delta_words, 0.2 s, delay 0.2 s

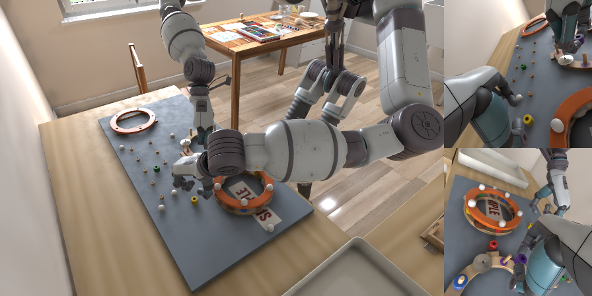R -59 588 721, 0 100 -1, 0 -1 -100, 5, tips 24 40 133, 27 76 135, 9 56 78. L -90 595 508, -2 100 1, 87 3 -49, 14, tips 24 -34 133, 26 -82 135, 9 -54 93. Base. Camera 1428, -1 64 76, 100 1 0

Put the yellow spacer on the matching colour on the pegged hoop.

R right 13 down 11 near 16 tipaway 0 close 5t501504498i501495498m500500500 L left 1 down 4 near 3 cw 1 open 1t500500500i500500500m500500500
